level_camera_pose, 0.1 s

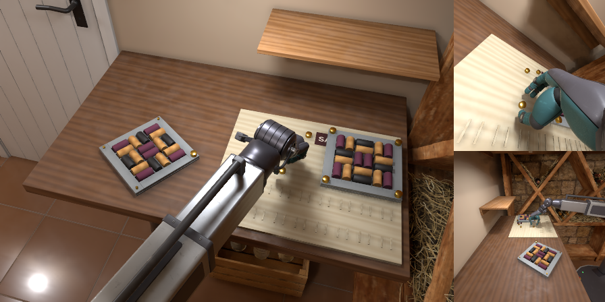R 136 814 669, -1 100 1, 51 0 86, 38, tips 15 21 122, 24 74 123, 6 74 122, -8 32 78, -18 32 70. Base. Camera 1725, 0 75 66, 100 0 0
R534704417499600501551500586038t500500500i500500500m500500500r500500500l500500500 B500500500

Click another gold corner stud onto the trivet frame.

R536704418499600501551500586038l501500500
